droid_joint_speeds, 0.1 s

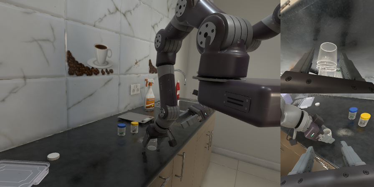R joints -21 43 62 65 -72 -54 -169, 387 118 128, 6 85 -53, 100 -7 0, 68. L joints 10 52 56 89 0 -52 0, 399 252 27, 56 11 -82, -18 98 0, 66. Torso joints 904. Camera -350 495 387, 96 -22 -16, -22 -97 5

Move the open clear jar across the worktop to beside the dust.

[0.00, 0.00, 0.00, 0.00, 0.00, 0.00, 0.00, 0.28, 0.00, 0.00, 0.00, 0.00, 0.00, 0.00, 0.00, 0.24, 0.000]
